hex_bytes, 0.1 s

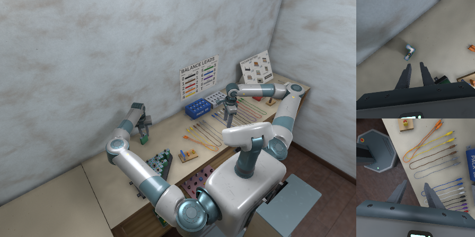R 290 906 959, 0 100 0, -12 0 99, 60. L -276 969 931, -1 99 12, 99 -1 16, 30. Base. Camera 1093, -3 66 75, 100 5 0

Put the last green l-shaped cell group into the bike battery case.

7FD80380280080080088384A7E485381780580EC42800800800
